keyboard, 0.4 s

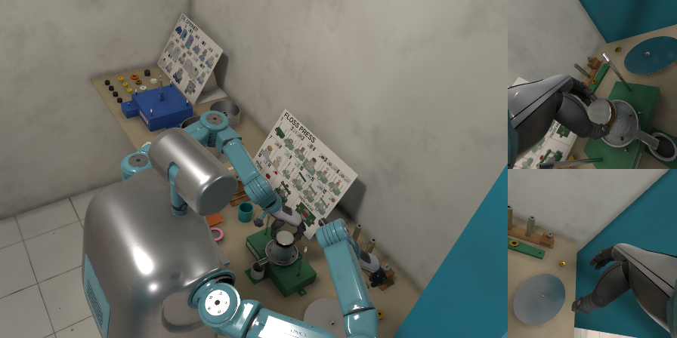R 366 986 658, 0 100 -2, 100 0 5, 80, tips 15 -1 124, 24 94 125, 7 94 125. L 212 1118 898, 1 100 0, -100 1 -4, 53, tips 15 -10 125, 24 -79 125, 6 -78 125. Base. Camera 1264, 7 68 73, 100 -10 0

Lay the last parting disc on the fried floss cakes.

L> x1 thumb 0 5 0 index 0 -2 0 middle 0 -3 1
